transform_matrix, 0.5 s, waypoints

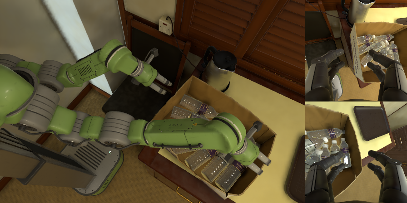R 341 -805 1191, 24 -54 -81, -34 -83 45, 59, tips 18 -38 146, 18 37 146, -18 38 146, -18 -38 147. L 429 -408 1192, 42 -36 -83, -31 -92 24, 60, tips 18 38 147, 18 -38 147, -18 -38 147, -18 38 146. Camera 84 -604 1831, 36 25 -90, 54 -84 -1
right matrix: 0.911 -0.336 0.240 0.341 -0.164 -0.828 -0.536 -0.805 0.378 0.449 -0.810 1.191; gripper: 0.059; thumb: 0.018 -0.038 0.146; index: 0.018 0.037 0.146; middle: -0.018 0.038 0.146; ring: -0.018 -0.038 0.147
left matrix: 0.851 -0.310 0.424 0.429 -0.156 -0.920 -0.359 -0.408 0.502 0.240 -0.831 1.192; gripper: 0.060; thumb: 0.018 0.038 0.147; index: 0.018 -0.038 0.147; middle: -0.018 -0.038 0.147; ring: -0.018 0.038 0.146

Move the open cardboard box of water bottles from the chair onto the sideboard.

done
